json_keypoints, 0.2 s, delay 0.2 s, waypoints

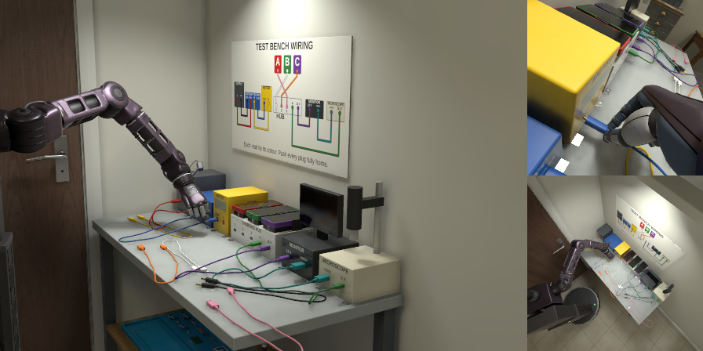R 249 -634 46, 15 -28 -95, -96 -26 -8, 0, tips 11 33 105, 14 45 106, 5 37 62, -8 34 55, -18 33 50. Base. Camera -1514 -351 523, 95 -25 -19, -26 -97 0
{"arm": {"points": [230.8, -600.2, 159.7, 258.9, -631.1, 46.7, 239.6, -636.3, 45.1], "thumb": [11.3, 32.8, 105.5], "index": [13.7, 44.9, 105.7], "middle": [4.7, 37.0, 62.1], "ring": [-8.2, 33.9, 55.3], "little": [-18.0, 32.7, 49.9]}, "base": [0.0, 0.0, 0.000]}

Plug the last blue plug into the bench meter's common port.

{"arm": {"points": [236.7, -606.7, 159.9, 263.1, -639.7, 47.1, 243.5, -643.3, 45.3], "thumb": [12.8, 43.2, 103.4], "index": [14.5, 38.4, 103.7], "middle": [5.7, 37.1, 61.7], "ring": [-8.2, 33.4, 55.6], "little": [-17.3, 32.9, 48.8]}, "base": [0.1, -0.2, 0.000]}
